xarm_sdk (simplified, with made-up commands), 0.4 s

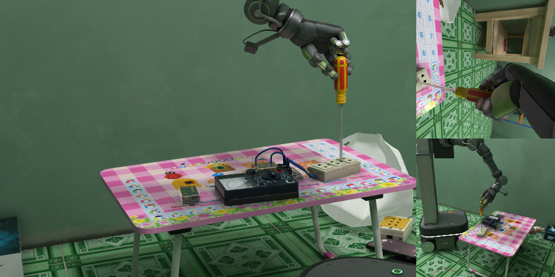R 273 -469 515, -63 24 -74, -35 -94 -1, 19, tips 17 35 112, 27 69 114, 7 70 114, -12 47 55, -26 42 54. Camera -175 918 766, 47 -85 -26, -88 -47 -5
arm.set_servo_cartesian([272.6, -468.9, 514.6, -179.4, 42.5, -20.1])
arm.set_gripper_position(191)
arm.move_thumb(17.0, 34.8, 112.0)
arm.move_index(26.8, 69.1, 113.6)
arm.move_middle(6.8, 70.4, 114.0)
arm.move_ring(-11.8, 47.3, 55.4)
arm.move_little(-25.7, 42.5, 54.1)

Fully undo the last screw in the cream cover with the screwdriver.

arm.set_servo_cartesian([272.8, -468.8, 512.2, -179.4, 42.5, -20.1])
arm.set_gripper_position(39)
arm.move_thumb(22.8, 67.3, 94.1)
arm.move_index(23.8, 50.8, 109.1)
arm.move_middle(5.8, 52.8, 107.2)
arm.move_ring(-11.9, 47.3, 55.2)
arm.move_little(-25.5, 42.5, 54.2)
